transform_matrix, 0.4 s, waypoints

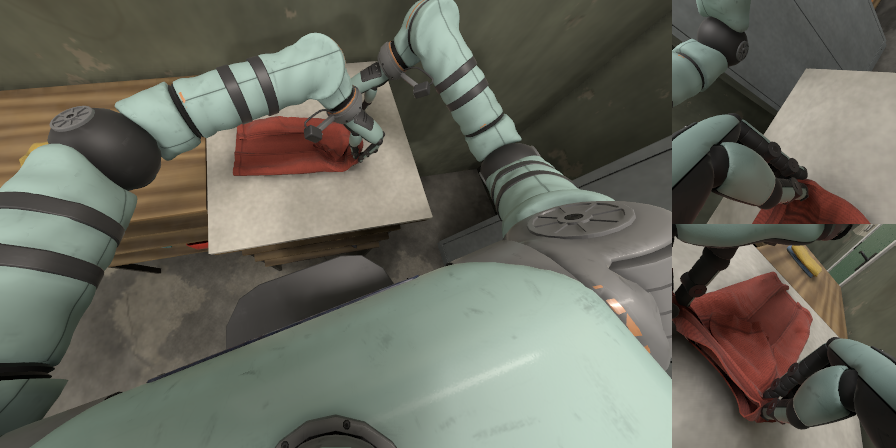R 502 -232 50, 1 4 -100, 28 96 4, 0, tips 14 32 106, 20 42 105, 3 42 105. L 387 -202 51, 0 1 -100, 45 89 2, 0, tips 12 -29 106, 21 -38 104, 6 -41 107. Base. Head -20 63. Camera 137 -24 477, 26 -16 -95, -34 -94 6
right matrix: -0.960 0.279 0.014 0.502 0.279 0.959 0.041 -0.232 -0.002 0.043 -0.999 0.050; gripper: 0.000; thumb: 0.014 0.032 0.106; index: 0.020 0.042 0.105; middle: 0.003 0.042 0.105
left matrix: -0.892 0.452 0.004 0.387 0.452 0.892 0.015 -0.202 0.003 0.015 -1.000 0.051; gripper: 0.000; thumb: 0.012 -0.029 0.106; index: 0.021 -0.038 0.104; middle: 0.006 -0.041 0.107
base: 0.000 0.000 0.000
head: -0.353 1.099

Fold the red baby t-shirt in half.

right matrix: -0.963 0.271 0.002 0.507 0.271 0.963 0.012 -0.212 0.001 0.012 -1.000 0.081; thumb: 0.015 0.056 0.095; index: 0.016 0.028 0.099; middle: 0.004 0.034 0.101
left matrix: -0.904 0.428 -0.015 0.392 0.428 0.904 -0.013 -0.181 0.008 -0.018 -1.000 0.082; thumb: 0.015 -0.055 0.096; index: 0.016 -0.030 0.100; middle: 0.004 -0.032 0.102
